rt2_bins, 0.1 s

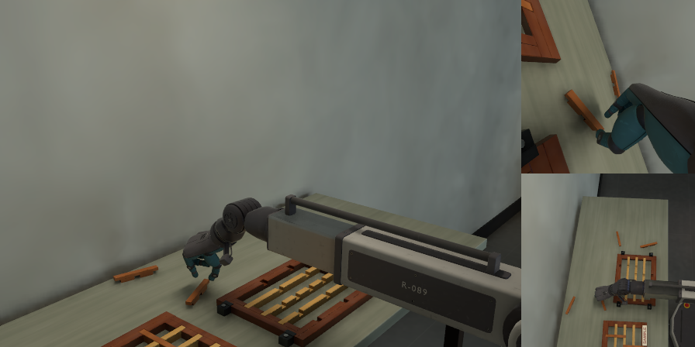R 812 29 47, 22 -30 -93, 88 48 5, 10, tips 15 26 122, 15 67 123, 6 36 86, -9 31 78, -18 32 70. Base. Camera -145 821 687, 66 -69 -30, -72 -69 0

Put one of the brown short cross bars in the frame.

0 128 128 126 129 127 128 219 128 128 128 128 128 128 128 128 128 128 128 128 128 128 128 128 128 128
